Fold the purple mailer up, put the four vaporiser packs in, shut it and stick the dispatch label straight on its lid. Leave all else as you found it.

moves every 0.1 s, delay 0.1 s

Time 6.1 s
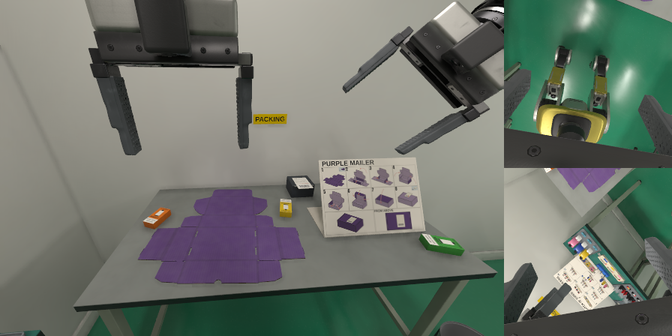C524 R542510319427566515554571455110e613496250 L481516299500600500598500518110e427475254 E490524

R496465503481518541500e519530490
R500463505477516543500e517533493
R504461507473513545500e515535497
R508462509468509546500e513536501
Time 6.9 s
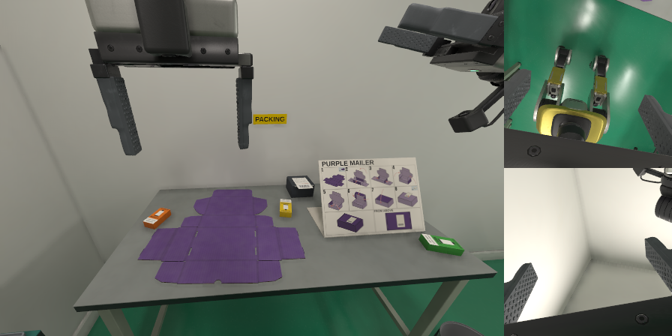C524 R546480327412468536463495407110e625523247 L481516299500600500598500518110e426475254 E490524

R509499536445488547500e499529523
R504511539443485544500e496523523
R497522540443484541500e495518523
R490531538443485538500
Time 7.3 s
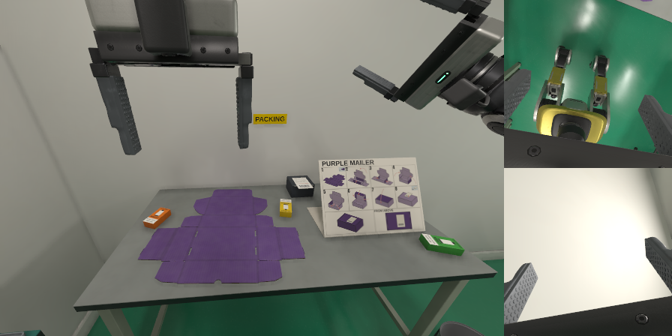C524 R549482342433453557512417446110e625536256 L481516299500600500598500518110e427475254 E490524

R483540534442485535500e493509523 Le499500500
R477547528442487533500e492507523
R473554521442490529500e492503522
R471558512441493526500e492500520
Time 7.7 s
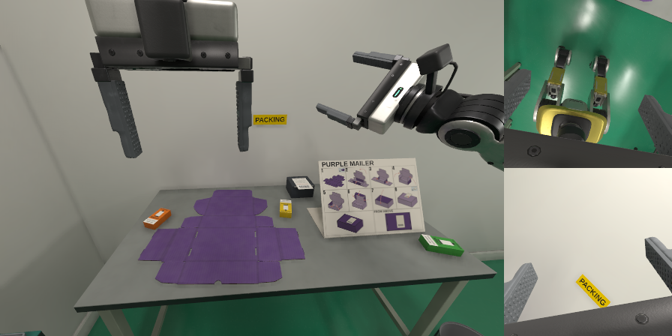C524 R541501356437480575560426530110e622541267 L481517299500600500598500518110e426475254 E490524

R470561501442496521500e491497520
R473561492445499514500e491495518
R481556485449503507500e492494517
R489551480454505501500e492491514 Le500501500
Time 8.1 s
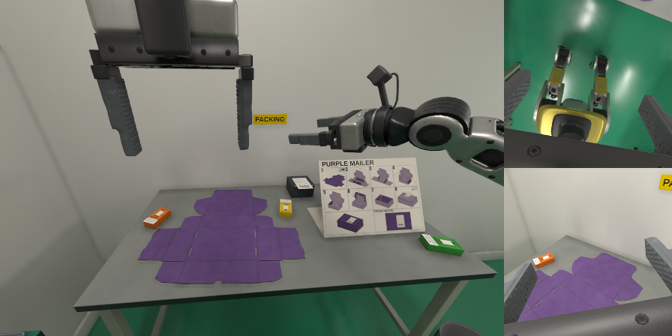C524 R529527356434526570571492570110e618540275 L481517299500600500598500518110e426475254 E490524

R497545477460507496500e492492512
R504538476466508493500e494492509
R510532474470508490500e494491508
R514526474474507488500e494489507
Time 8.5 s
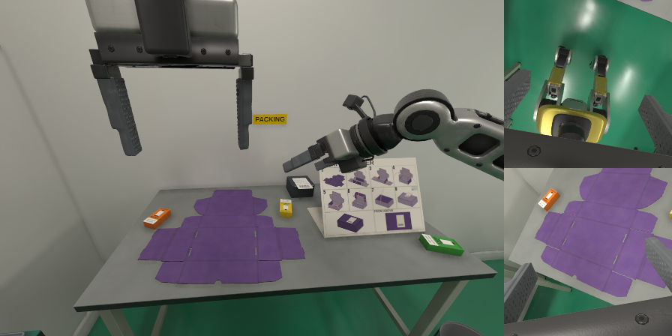C524 R528545345444566551579525555110e615537280 L481517299500600500598500518110e426475254 E490524

R517520474477507487500
R520515475480507487500
R521512476482507487500
R521508478484506487500e496491504
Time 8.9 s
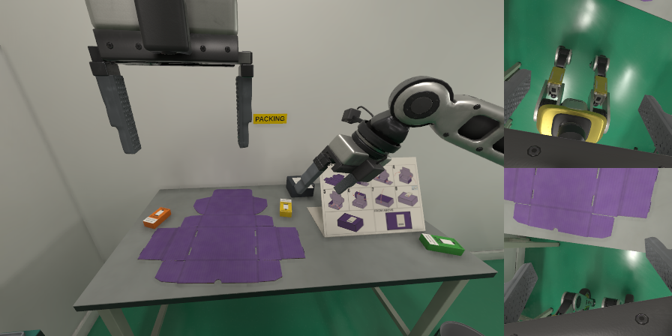C524 R536552334463588530589525538110e613532282 L481516299500600500598500518110e427475254 E490524

R520505479486505487500e497491503
R519503480488505487500e497492503
R518501482490505488500e498494502
R517498485491504490500e497493502
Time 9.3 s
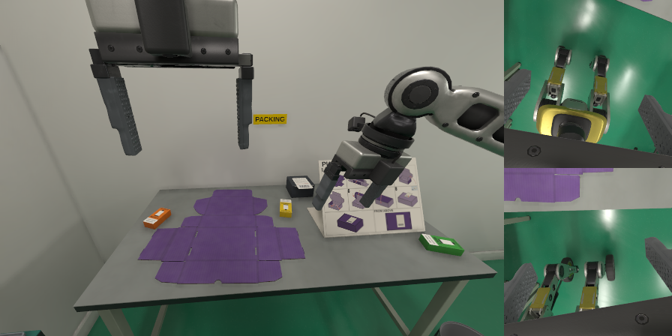C524 R545555325483598513596513526110e612529284 L481517299500600500598500518110e426475254 E490524

R515498487492503491500
R512498489493503493500
R510498491495502494500
R508498493496502495500
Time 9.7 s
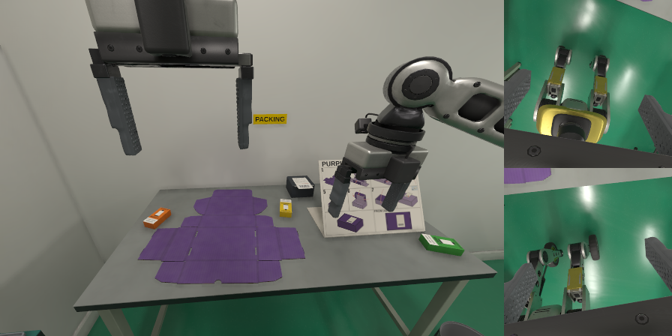C524 R551554319495600503598504520110e611527284 L481516299500600500598500518110e426475254 E490524

R505499495498501496500
R503499497499501498500
hold
hold
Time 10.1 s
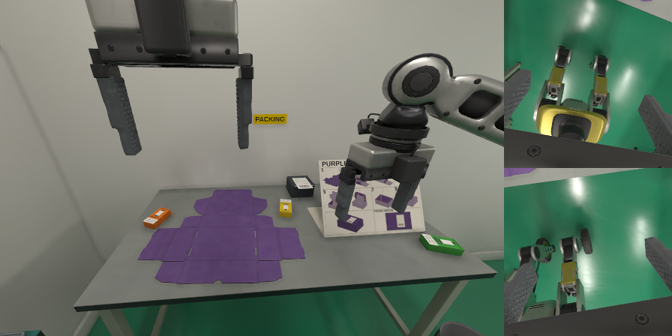C524 R553553317500600500598500518110e610527284 L481516299500600500598500518110e426475254 E490524

L497502500500500500484
L482510498
L466519496500500500473
L456524495e461509487
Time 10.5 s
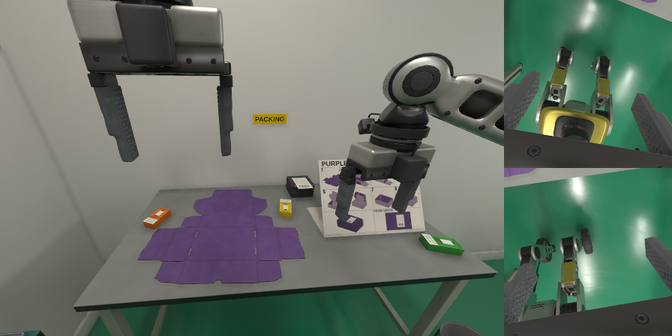C524 R553553317500600500598500518110e610527284 L475519299500600500598500518081e423475253 E490524

L453526494500500500484e460511485
L454526494e460515485
L453526495500500500485e462518485
L452526495e464520484
